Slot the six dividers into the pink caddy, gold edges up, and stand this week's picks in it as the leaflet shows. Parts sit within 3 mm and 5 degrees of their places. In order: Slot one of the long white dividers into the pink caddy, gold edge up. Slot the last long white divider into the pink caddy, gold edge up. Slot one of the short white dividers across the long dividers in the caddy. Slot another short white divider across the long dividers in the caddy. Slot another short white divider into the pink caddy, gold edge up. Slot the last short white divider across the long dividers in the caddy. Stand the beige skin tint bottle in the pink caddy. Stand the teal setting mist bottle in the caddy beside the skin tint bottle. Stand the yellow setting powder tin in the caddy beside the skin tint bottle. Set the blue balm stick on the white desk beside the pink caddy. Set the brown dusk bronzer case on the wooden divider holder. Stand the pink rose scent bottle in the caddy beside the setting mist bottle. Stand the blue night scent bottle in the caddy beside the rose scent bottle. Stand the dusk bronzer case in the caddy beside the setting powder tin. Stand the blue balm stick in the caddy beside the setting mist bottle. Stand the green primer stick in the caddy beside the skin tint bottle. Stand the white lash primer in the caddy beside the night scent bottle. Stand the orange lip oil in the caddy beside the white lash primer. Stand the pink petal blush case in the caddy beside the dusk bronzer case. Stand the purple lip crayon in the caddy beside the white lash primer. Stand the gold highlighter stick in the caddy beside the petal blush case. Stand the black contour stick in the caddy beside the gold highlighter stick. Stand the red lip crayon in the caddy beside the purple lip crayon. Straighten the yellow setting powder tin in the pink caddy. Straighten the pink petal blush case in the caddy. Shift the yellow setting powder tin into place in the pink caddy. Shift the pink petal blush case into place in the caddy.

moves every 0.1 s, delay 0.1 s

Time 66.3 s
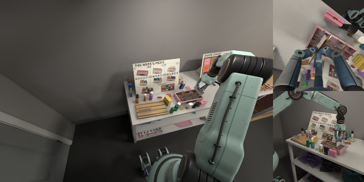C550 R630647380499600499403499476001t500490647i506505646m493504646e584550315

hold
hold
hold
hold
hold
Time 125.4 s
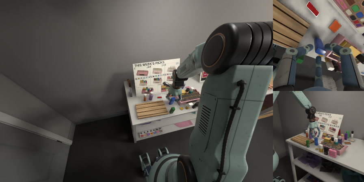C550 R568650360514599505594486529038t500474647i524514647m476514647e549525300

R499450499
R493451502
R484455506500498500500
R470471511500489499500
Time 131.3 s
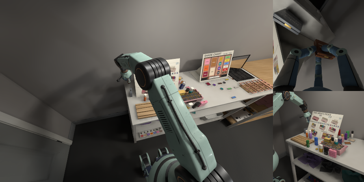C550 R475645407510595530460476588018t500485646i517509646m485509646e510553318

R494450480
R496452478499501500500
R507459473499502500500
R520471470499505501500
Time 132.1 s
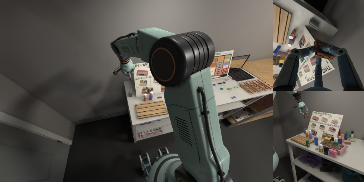C550 R483615386512596525481477596018t500485646i517509646m485509646e519528299

R532500475496530502500
R532500475497530501500
R531500476497530500500
R532500475497530499500
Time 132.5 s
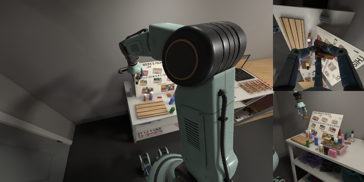C550 R498615375517598513526483595018t500485646i517509646m485509646e525523294

R531500476498530498500
R531500475498530498500
R531500476499529497500
R532500476499529496500
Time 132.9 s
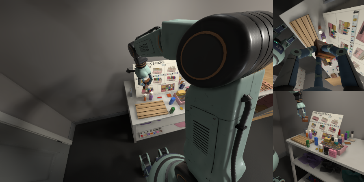C550 R512615364522598501565485574018t500485646i517509646m485509646e531519289

R532500476499530495500t500506497i487496494
R531502475499529494500
R530511476500523494500
R527523479500517495500
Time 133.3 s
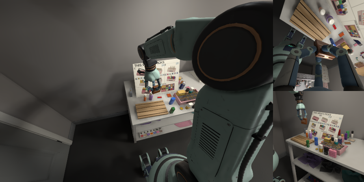C550 R524615354525596491588481544018t500485646i516509646m485509646e535516285

R517538487500509498500
R507549496500503499500
R501552500
R499550500
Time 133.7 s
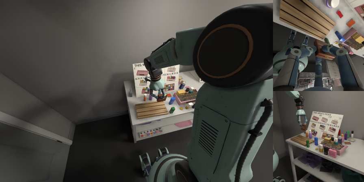C550 R534630346528595485594476525018t500485646i516509646m485509646e535518288

R499539500
R500526500
R500514500
R500506500
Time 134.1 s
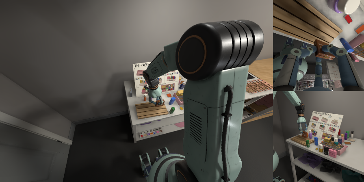C550 R534648346528595485594476525018t500485646i516509646m485509646e532524298

R500502500
hold
hold
hold
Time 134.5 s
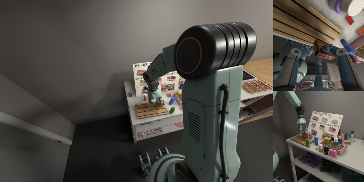C550 R534649346528595486594476525018t500485646i516509646m485509646e532525299

hold
Rt500505498m512496495
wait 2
R498507500502499499500
R496513500504497498500
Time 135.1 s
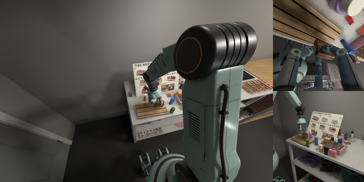C550 R534650346528595486594476525018t500485646i516509646m485509646e532525299

R496515500503497498500
R498514500502499499500
R500511500
R500507500501499500500
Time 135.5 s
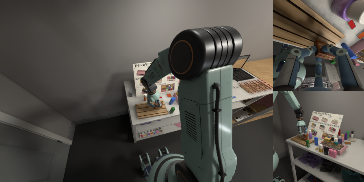C550 R533655346531595490592473527018t500485646i516509646m485509646e530527301

hold
hold
hold
R500500500t500503498i490496495m510497495
Rt500501500i496499499m503499499
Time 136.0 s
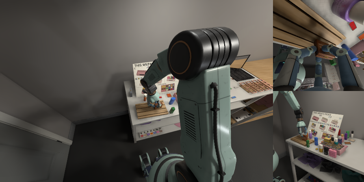C550 R532657346531595491592473527018t500485646i516509646m485509646e530527302

Rt500499500i501501500m499501500
Rt500497500i503502500m497502500
Rt500495500i504502500m496502500
Rt500490500i508505500m492504500
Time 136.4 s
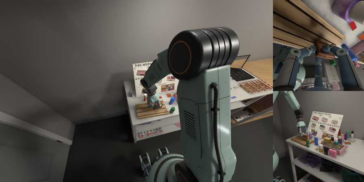C550 R532657346531595491592473527022t500483646i518510647m483510647e530527302

Ri505503500m494503500
Ri502501500
Rt500498500m499501500
hold
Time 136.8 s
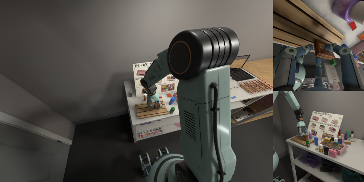C550 R532657346531595491592473527038t500473646i524514647m476514647e530527302

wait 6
R500488500
R500475500
R500467499
R500467499
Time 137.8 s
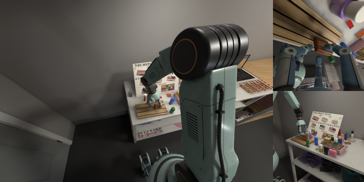C550 R532652346531595491592473527038t500473646i523513647m476514647e531525298

R500473500
R500480500
R500490500
hold
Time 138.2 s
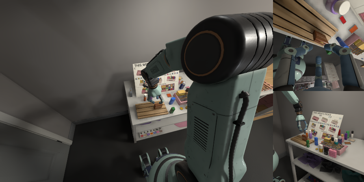C550 R532640346531595492592473527038t500473646i523513647m476514647e533520291

hold
hold
B500498500
B500495500
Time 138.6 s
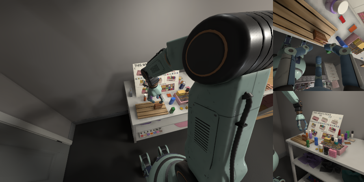C550 R532639346531595491592473527038t500473646i523513647m476514647e533520291

B499492500
B499489500
B500485500
B500482500
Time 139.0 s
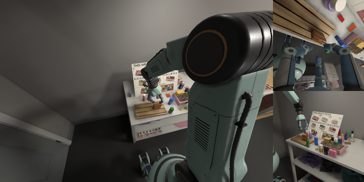C550 R532639346531595491592473527038t500473646i523513647m476514647e534520291

R501500501 B499480500
B499477500
B499474500
B499472500
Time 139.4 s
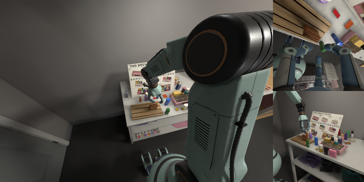C550 R533639346531595491592472527038t500473646i523513647m476514647e533520291

B499470500
B500467500
B499466500
B499465500
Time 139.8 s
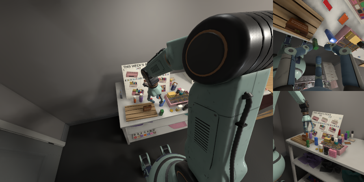C550 R533639346531595491592472527038t500473646i523513647m476514647e534520291

B499463501
B499462501
B499461500
B499461500
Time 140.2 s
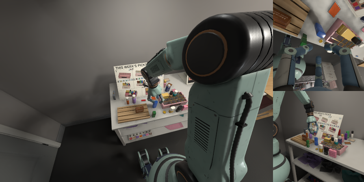C550 R533639346531595491592472527038t500473646i523513647m476514647e533520291

B499461500
B499461500
B499461500
B499462500
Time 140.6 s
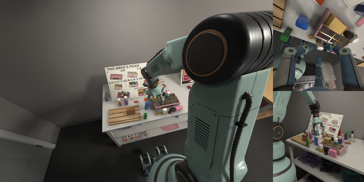C550 R532639346531595491592473527038t500473646i523513647m476514647e533520291

B499463500
B499464500
B499465500
B499467500
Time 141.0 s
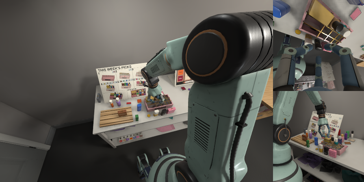C550 R532639346531595491592473527038t500473646i523513647m476514647e533520291

B499469500
B499471500
B499474500
B499476500
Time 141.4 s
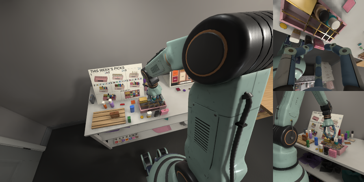C550 R532639346531595491592473527038t500473646i523513647m476514647e533520291

B499479500
B500482500
B500485500
B500488500
